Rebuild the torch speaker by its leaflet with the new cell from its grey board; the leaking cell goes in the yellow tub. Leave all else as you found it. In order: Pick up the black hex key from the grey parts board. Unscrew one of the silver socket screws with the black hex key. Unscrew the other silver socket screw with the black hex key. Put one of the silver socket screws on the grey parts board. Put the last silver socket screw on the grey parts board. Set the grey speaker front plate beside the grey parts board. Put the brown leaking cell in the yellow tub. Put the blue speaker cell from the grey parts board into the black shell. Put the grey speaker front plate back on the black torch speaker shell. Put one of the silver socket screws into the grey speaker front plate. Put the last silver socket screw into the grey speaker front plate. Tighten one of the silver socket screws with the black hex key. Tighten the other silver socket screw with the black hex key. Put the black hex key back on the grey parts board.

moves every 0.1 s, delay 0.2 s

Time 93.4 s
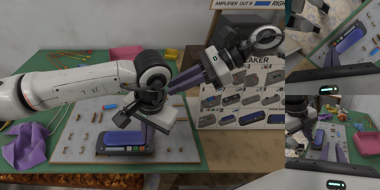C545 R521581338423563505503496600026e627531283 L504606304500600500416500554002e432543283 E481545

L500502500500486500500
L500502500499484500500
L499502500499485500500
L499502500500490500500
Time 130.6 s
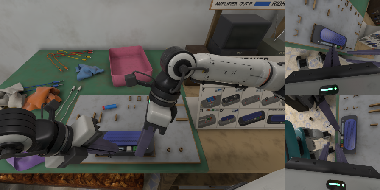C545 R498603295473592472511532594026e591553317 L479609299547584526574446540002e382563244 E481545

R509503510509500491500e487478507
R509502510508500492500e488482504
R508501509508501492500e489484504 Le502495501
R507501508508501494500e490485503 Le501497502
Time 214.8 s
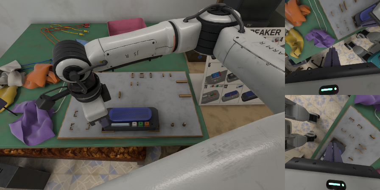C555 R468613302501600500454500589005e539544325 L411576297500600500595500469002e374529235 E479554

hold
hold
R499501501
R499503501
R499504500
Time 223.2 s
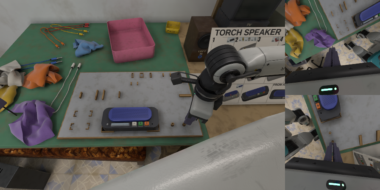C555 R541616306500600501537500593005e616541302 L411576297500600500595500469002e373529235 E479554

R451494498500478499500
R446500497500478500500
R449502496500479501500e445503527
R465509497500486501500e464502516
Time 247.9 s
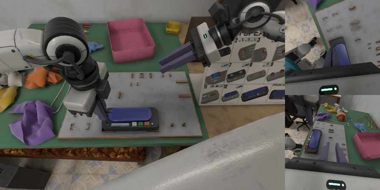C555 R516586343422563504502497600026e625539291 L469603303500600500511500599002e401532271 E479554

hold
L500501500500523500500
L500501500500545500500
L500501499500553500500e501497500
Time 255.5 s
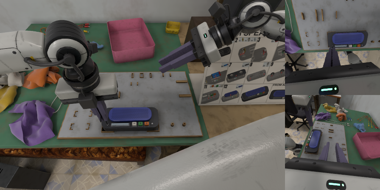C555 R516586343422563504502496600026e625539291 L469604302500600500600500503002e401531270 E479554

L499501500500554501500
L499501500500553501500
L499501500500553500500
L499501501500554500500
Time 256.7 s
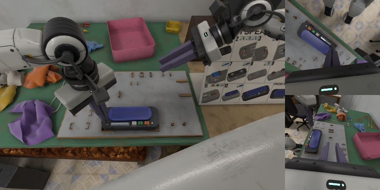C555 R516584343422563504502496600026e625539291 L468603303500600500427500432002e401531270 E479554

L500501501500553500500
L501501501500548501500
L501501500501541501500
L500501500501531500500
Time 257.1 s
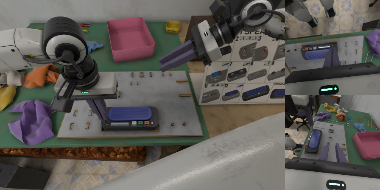C555 R516584343422563504502496600026e625539291 L469603303501600500400501505002e401533271 E479554

L500500500500520500500
L500499501500505500500
L500497501500493500500
L500495501500488500500
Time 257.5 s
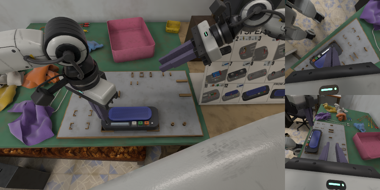C555 R516584343422563504502496600026e625539291 L469603303500600500414500551002e401533271 E479554

L500495500501488500500
L500498500500488500500
L500500500500485500500e500496500
L500501500500471500500
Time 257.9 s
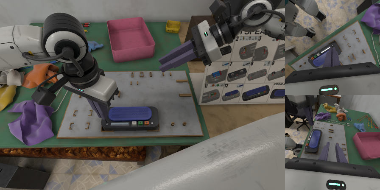C555 R516584343422563504502497600026e625539291 L469602303500600500408500538002e401532271 E479554

L499501500500456500500
L499500500500448500500
L499500500500446500500
L500500499500447500500
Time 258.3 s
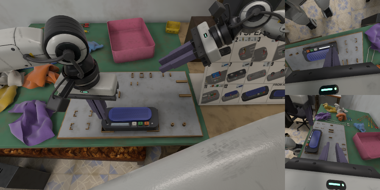C555 R516585343422563504502496600026e625539291 L469603303500600500400500496002e401532271 E479554

L500500499500447499500
L499500499500446499500
L499500500500446500500e499494499
L500500500500447500500
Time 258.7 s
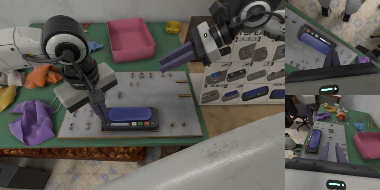C555 R516585343422563504502497600026e625539291 L468603303500600500434500425002e401532270 E479554

L500499500500447500500
L500500499500446500500
L500500499500446500500
L501500499500447500500
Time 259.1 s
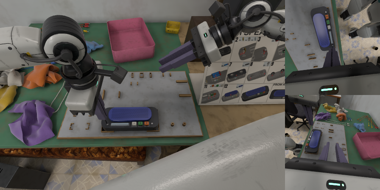C555 R516585343422563504502496600026e624539291 L468602303500600500508500400002e401530270 E479554

L500500499500447500500
L501500499500446500500
L501500500500446500500
L501500500500447500500
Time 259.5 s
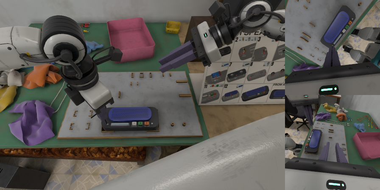C555 R516585343422563504502496600026e625539291 L468603302500600500578500437002e401530270 E479554

L501500500500447500500
L501500500500446500500e501493500
L501500500500446500500
L501500500500446500500
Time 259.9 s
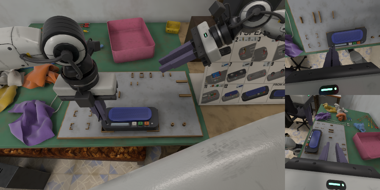C555 R516585343422563504502496600026e625539291 L469603302500600500599500513002e401529270 E479554

L501500501500447500500
L500500501500447500500
L500500501500449500500
L500503501500460500500
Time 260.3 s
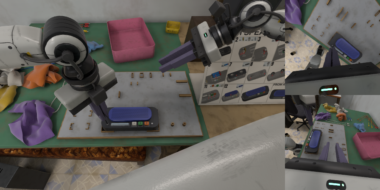C555 R516585343422563504502496600026e625539291 L469603302500600500559500581002e401527270 E479554

L500506500500474500500
L500505500500487500500
hold
hold
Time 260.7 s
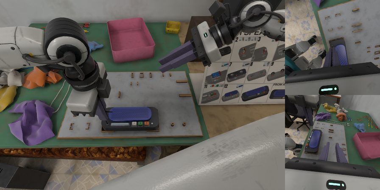C555 R516585343422563504502496600026e625539291 L469603303500600500503500600002e402527271 E479554

L500500500
L499498499
L499500499
L500503500
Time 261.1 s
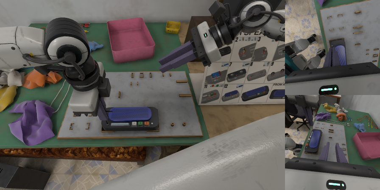C555 R516585343422563504502497600026e625539291 L469603303500600500500500600002e402527271 E479554

L500504500
hold
hold
hold
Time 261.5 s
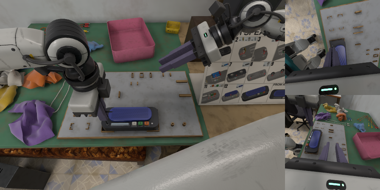C555 R516585343422563504502496600026e625539291 L469604303500600500500500600002e402527271 E479554

L500501500500522500500
L500501500500545500500
L500501499500553500500
L500501499500554500500
L499501499500554500500
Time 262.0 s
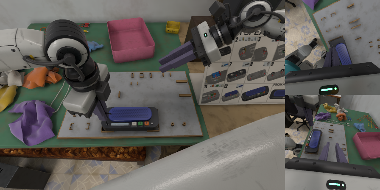C555 R516585343422563504502496600026e625539291 L469604303500600500532500595002e401528271 E479554

L499501499500554500500
L499501500500554500500e500500500
L499501500500554501500
L499501500500554501500
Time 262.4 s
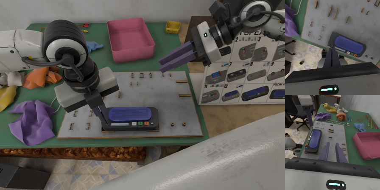C555 R516585343422563504502496600026e625539291 L469604302501600500590499543002e401530270 E479554

L499501500500554501500
L499501500499554500500
L499501500499554500500
L499501500500554500500
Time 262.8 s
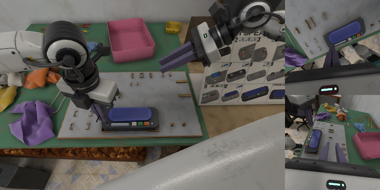C555 R516586343422563504502496600026e625539291 L469604302500600500593500464002e401530270 E479554

L499501500500554500500
L499501501500553501500
L499501501500553501500
L499501501500553501500e500497500
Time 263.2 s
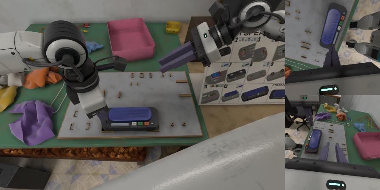C555 R516585343422563504502496600026e625539291 L468604303500600500538500407002e400531270 E479554

L499501501500553500500
L499501501500554500500
L500501501500554501500
L500501501500553501500
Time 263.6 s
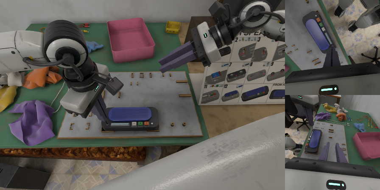C555 R516585343422563504502496600026e625539291 L468604303500600500469500405002e400531270 E479554

L500501501500553501500
L500501501500554500500
L500501501500553500500
L501501500501547500500
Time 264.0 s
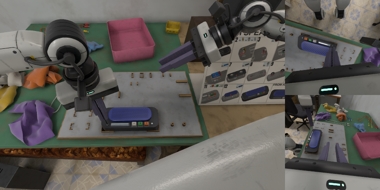C555 R516585343422563504502496600026e624539291 L468604303500600500406500465002e401532271 E479554

L501501500501541501500
L501501500500531500500
L500500501500521500500
L500499500500506500500
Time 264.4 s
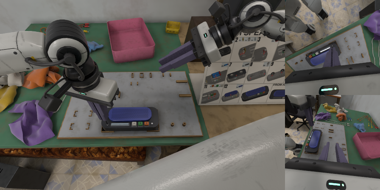C555 R516585343422563504502496600026e625539291 L469604303500600500407500535002e401533271 E479554

L500497500501493500500
L500495501500488500500
L500495501500488500500e501492500
L500497500500488500500e500495500
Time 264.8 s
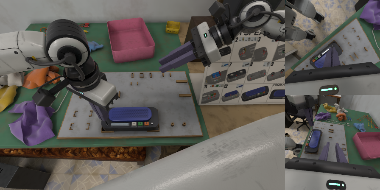C555 R516585343422563504502497600026e625539291 L469604303500600500412500547002e401533271 E479554

L500499500500486500500
L499501500500475500500
L499501500500463500500
L500500500500457500500
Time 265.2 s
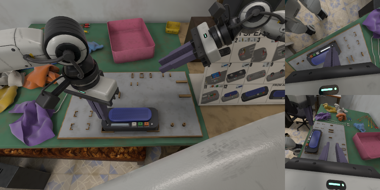C555 R516586343422563504502496600026e625539291 L469603303500600500404500529002e401532271 E479554

L500500500500458500500
L500503500500467500500
L499506500500477500500
L500505499500488500500
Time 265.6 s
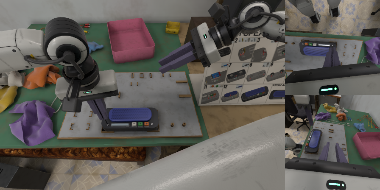C555 R516586343422563504502497600026e625539291 L469603303500600500405500470002e401532271 E479554

L500503500500496500500
hold
hold
L499500499
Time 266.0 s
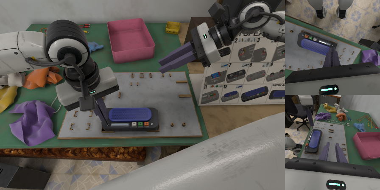C555 R516586343422563504502496600026e625539291 L468604303500600500413500450002e401533271 E479554

L499498499
L500500500
L500504500
L500504500500500500500e500499500
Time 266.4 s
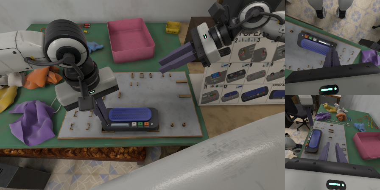C555 R516586343422563504502497600026e625539291 L468604303500600500413500450002e401532270 E479554

Le500499500
hold
hold
L500500500
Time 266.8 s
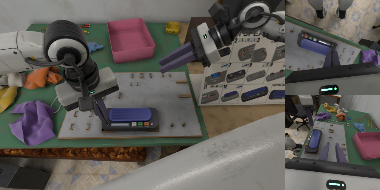C554 R516586343422563504502496600026e625539291 L468604303500600500413500450002e401532271 E479554

L501498500
L501500500
L500503500
L500504500
hold
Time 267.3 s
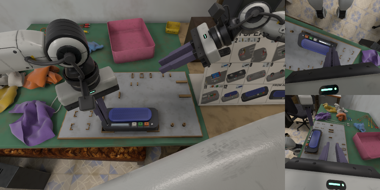C555 R516586343422563504502497600026e625539291 L469604303500600500413500450002e401532271 E479554

hold
L499499500
L499497500500501500500
L500497501500508500500
L500498501500514500500
